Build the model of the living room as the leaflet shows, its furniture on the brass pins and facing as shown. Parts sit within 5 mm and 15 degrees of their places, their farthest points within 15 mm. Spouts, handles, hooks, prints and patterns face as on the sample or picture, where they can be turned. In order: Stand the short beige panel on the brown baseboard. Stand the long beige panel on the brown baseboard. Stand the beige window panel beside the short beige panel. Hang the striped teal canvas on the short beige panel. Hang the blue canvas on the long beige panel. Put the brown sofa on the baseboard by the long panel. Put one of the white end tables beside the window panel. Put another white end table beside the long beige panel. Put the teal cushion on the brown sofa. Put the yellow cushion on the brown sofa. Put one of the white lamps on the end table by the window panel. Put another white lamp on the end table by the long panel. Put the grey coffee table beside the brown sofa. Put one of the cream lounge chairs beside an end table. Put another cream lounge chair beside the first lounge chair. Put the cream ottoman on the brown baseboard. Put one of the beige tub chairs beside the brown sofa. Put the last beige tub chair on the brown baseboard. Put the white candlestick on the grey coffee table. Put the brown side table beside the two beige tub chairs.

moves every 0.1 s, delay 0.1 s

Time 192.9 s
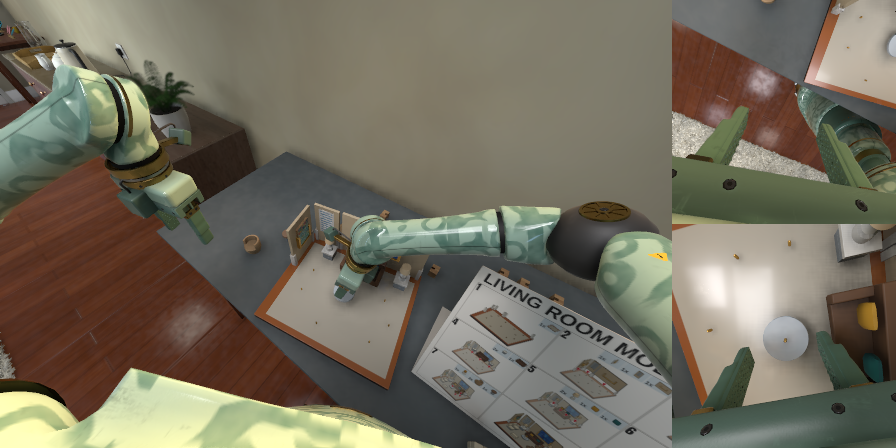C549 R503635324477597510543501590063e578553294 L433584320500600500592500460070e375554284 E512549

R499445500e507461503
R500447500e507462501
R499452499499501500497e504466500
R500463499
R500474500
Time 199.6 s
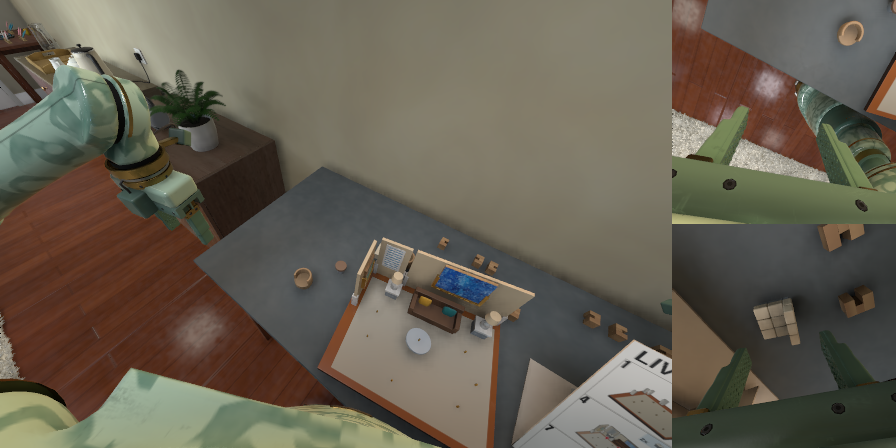C549 R674643273512598484578500562071e635547232 L433584320500600500592500460070e375554284 E512549

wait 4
R499500500
hold
hold
hold
R499506498
R498513496500501500500
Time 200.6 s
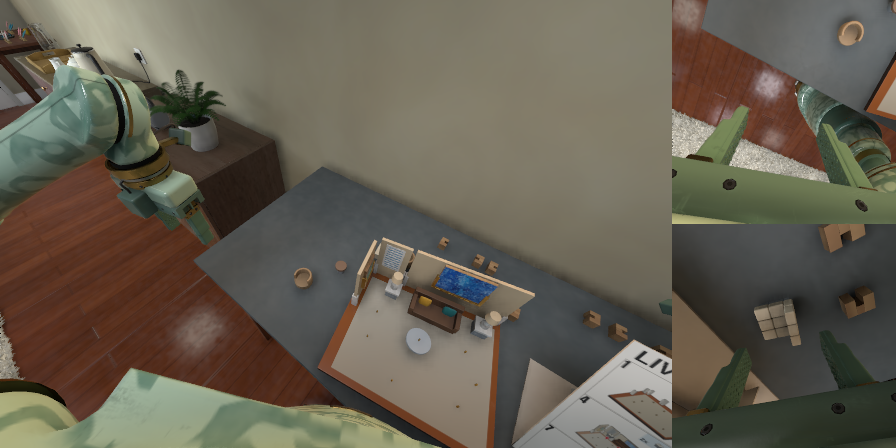C549 R673643273513598485578500562071e635547232 L433584320500600500592500460070e375554284 E512549

R498519496
R498521497
R499522499
R500522500
R500519500
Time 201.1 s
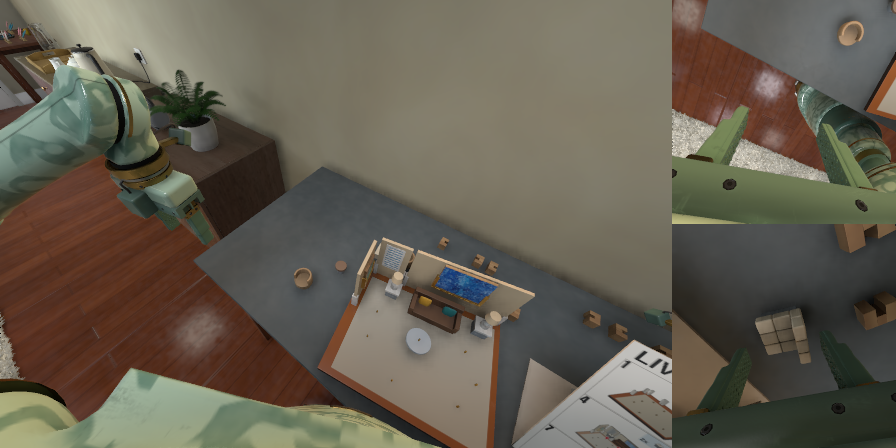C549 R672652271512598484579500561071e634552235 L433584320500600500592500460070e375554284 E512549

R500515500
R500508500
hold
hold
R500500499500500500460
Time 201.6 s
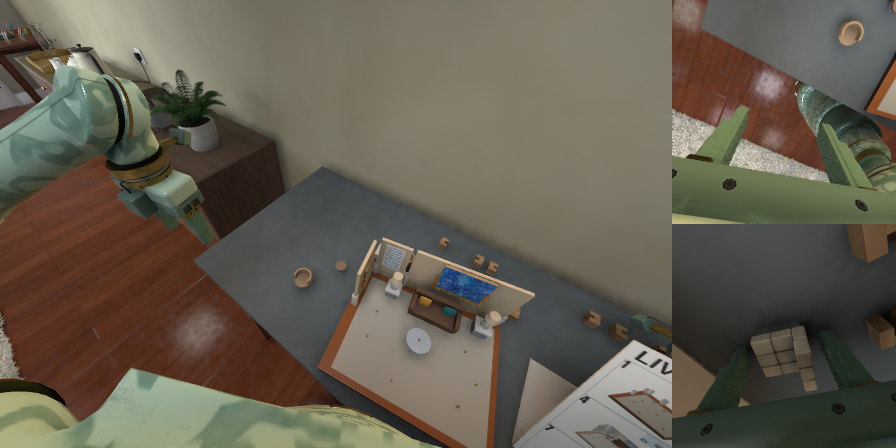C549 R672659272512598484579500561071e632556239 L433584320500600500592500460070e375554284 E512549

R500500499500500500460
R499500500500500500460
R500499500500500500490
R500499500500499500490
R500500500500500500490
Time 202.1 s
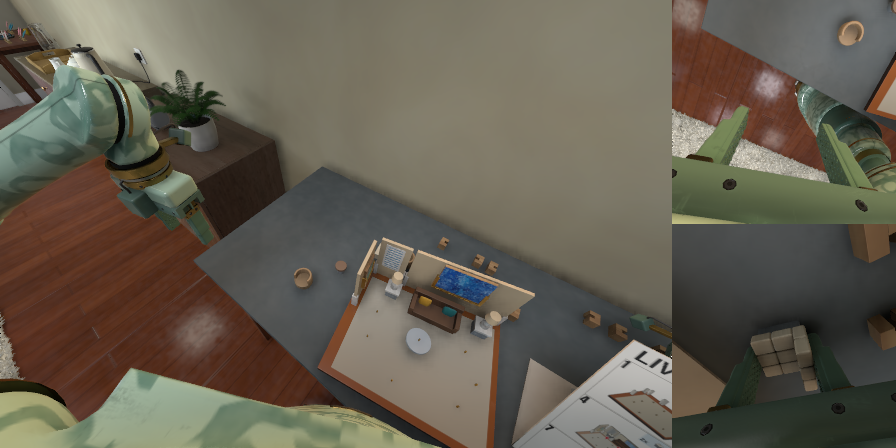C549 R672659272512598484579500561046e632557239 L433584320500600500592500460070e375554284 E512549

R500500500500500500500
hold
hold
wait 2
R499490500
R497478500500499500500
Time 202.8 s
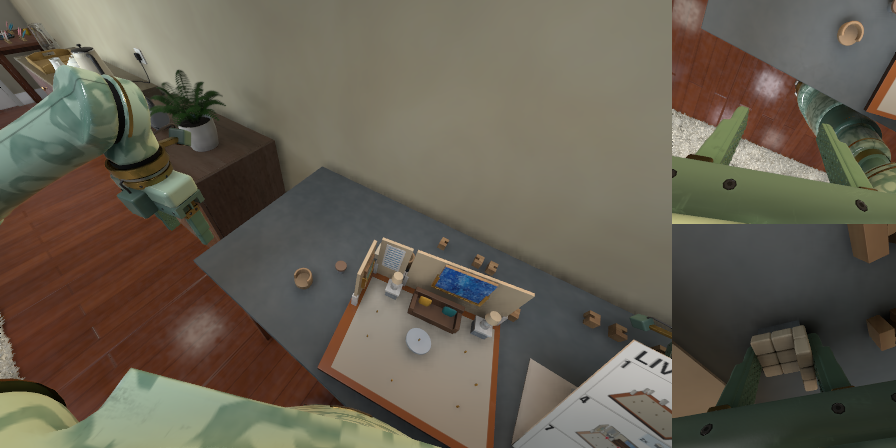C549 R672659272512598484579500562046e632557239 L433584320500600500592500460070e375554284 E512549

R491467503500497500500
R484461508500494500500
R475460513500489501500
R468461517500486501500
R464465520500485500500
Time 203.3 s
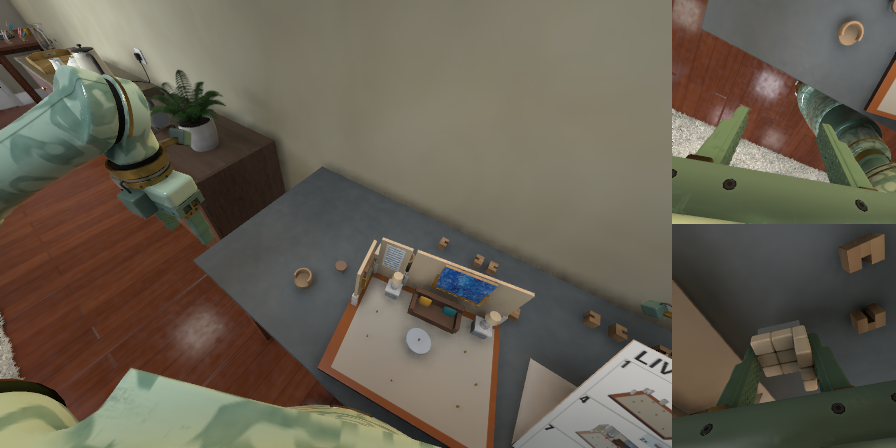C549 R666643275514598486572500569046e635546229 L433584320500600500592500460070e375554284 E512549

R461468522499484500500
R459470523499482501500
R457471523500482501500
R456474521500482501500e500491508
R455475520499483501500
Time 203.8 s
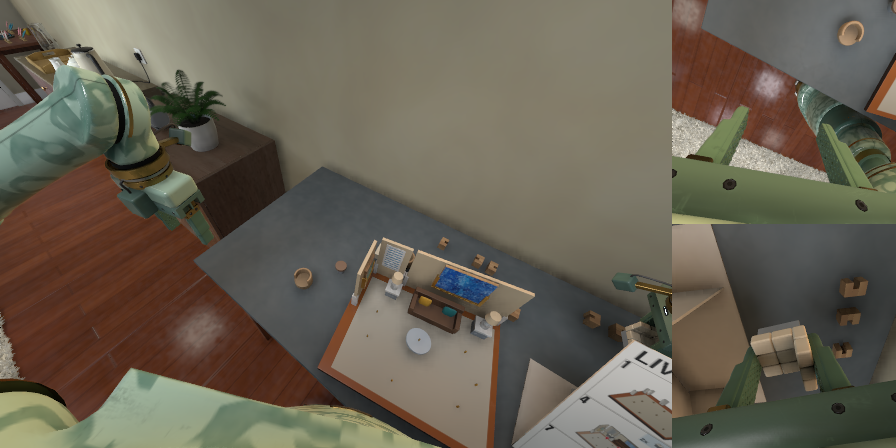C549 R646626286518598491549499587046e636541225 L433584320500600500592500460070e375554284 E512549

R454476518499483500500
R452479514500484500500
R449481510500485501500
R447483506500486501500
R447489500500488501500
